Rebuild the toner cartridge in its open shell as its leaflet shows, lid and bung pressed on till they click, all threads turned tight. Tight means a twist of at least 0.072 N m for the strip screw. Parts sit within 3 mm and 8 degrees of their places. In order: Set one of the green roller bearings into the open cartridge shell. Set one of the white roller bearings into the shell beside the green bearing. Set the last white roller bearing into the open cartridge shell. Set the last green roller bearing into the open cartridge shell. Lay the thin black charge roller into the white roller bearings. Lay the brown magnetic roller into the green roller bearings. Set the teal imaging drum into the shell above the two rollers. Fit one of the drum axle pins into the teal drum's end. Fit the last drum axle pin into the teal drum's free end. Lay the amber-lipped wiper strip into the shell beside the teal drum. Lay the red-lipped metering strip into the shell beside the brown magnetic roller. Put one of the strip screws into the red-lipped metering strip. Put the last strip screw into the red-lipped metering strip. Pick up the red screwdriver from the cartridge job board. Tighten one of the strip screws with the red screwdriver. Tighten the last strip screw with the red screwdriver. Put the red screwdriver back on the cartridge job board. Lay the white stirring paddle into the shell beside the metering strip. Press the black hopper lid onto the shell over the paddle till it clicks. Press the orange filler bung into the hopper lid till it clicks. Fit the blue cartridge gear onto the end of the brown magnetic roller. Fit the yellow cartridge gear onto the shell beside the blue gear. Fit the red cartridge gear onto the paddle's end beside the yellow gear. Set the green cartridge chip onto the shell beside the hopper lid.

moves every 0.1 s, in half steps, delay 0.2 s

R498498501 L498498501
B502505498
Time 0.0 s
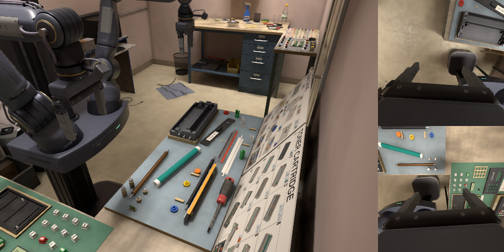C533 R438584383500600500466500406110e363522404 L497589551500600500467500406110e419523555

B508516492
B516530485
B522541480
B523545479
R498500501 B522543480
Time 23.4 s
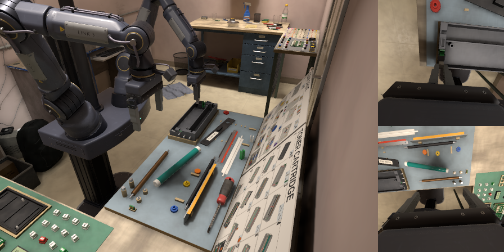C533 R472596408500600500458500409110e394526416 L509639522501600500459500409011e466527561

L498500501
L498500501
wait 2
L498504501
L498508501
L498514501
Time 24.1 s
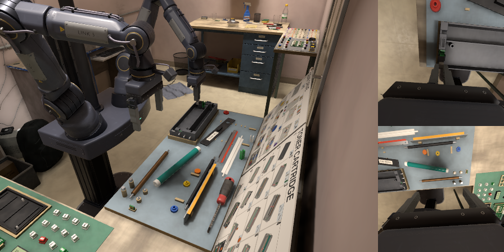C533 R472596408500600500458500409110e394526416 L509640522501600500459500409011e467528561

L498516501
L498512501
L498508501
hold
hold
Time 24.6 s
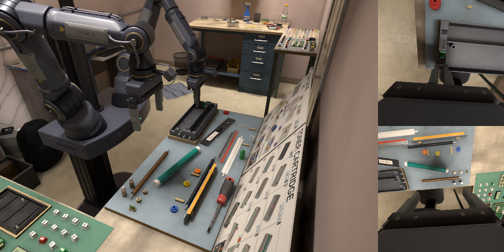C533 R472596408500600500458500409110e394526416 L509644522501600500459500409011e469529560

hold
L498498501500500500507
hold
hold
hold
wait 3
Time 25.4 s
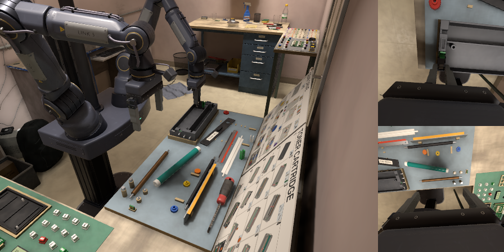C533 R472596408500600500458500409110e394526416 L509644522501600500459500409018e469529560

hold
L498494501
L500486500500500500505
L501470497
L506460489
L530460463
L554466435
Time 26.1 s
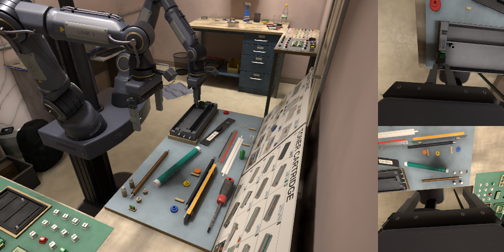C533 R472596408500600500458500409110e394526416 L510638521501600500459500409018e466527561

L571476414e564528457
L576484405
L581492401
L581496401
L581500401499498498500
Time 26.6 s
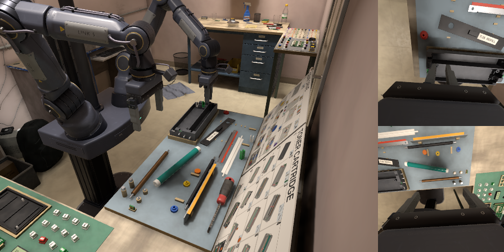C533 R472596408500600500458500409110e394525416 L528633498500600500459500409023e481535548

L583504400
L583510400
L582514403
L571516414
L562518427
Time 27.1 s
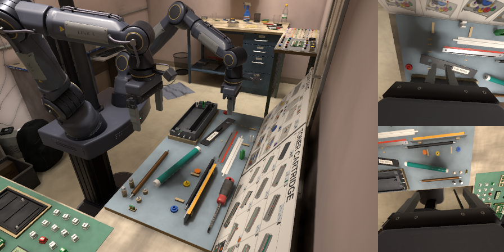C533 R472596408500600500458500409110e394525416 L548634474500600500460500409023e496554525

L548520446
L535522461
L522522475
L510520489
L502514499500498500500
